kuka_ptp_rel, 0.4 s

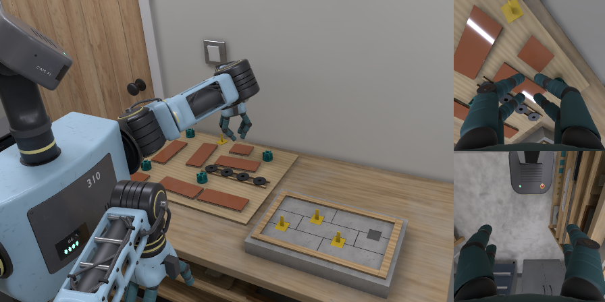R joints 91 24 -80 128 98 -98 15, 284 -20 212, 0 0 -100, 0 100 0, 112, tips 19 -66 131, 19 66 131, -19 66 131, -19 -66 131. L joints 110 57 95 75 -102 -72 91, 37 736 107, 6 5 -100, 74 67 7, 14, tips 19 15 131, 19 -15 131, -19 -15 131, -19 15 131. Torso joints 748. Base. Camera 676 -406 832, -44 73 -52, 88 47 -7

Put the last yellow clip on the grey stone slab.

R: PTP_REL {A1 -0.03, A2 0.09, A3 0.00, A4 -0.03, A5 -0.01, A6 0.01, A7 -0.12}
L: PTP_REL {A1 -3.01, A2 20.43, A3 1.17, A4 -27.84, A5 -1.77, A6 -1.60, A7 28.07}
L: GRIP(13.7)
